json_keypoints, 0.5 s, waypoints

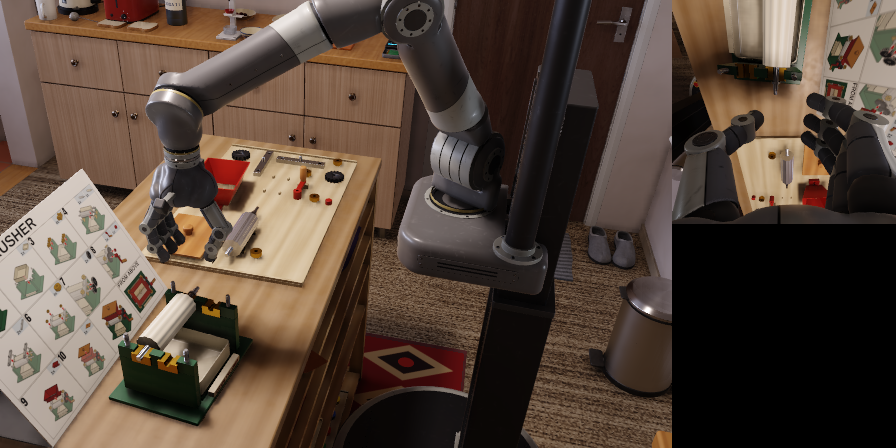R 523 307 179, 0 1 -100, 100 -3 0, 54, tips 0 -40 176, 30 38 178, 0 38 178, -30 38 178. Base. Camera 36 1229 877, 19 -82 -53, -97 -25 4
{"arm": {"points": [522.7, 306.2, 299.3, 486.1, 308.1, 179.1, 560.2, 305.7, 179.4], "thumb": [0.0, -39.9, 176.1], "index": [30.3, 37.6, 178.1], "middle": [0.0, 37.5, 178.1], "ring": [-30.3, 37.6, 177.9]}, "base": [0.0, 0.0, 0.000]}

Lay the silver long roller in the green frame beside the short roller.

{"arm": {"points": [534.0, 112.1, 262.8, 496.7, 111.1, 142.9, 570.6, 112.3, 142.7], "thumb": [0.0, -39.8, 176.2], "index": [30.3, 37.7, 178.0], "middle": [0.0, 37.7, 178.0], "ring": [-30.3, 37.7, 177.9]}, "base": [0.1, 0.0, 0.000]}
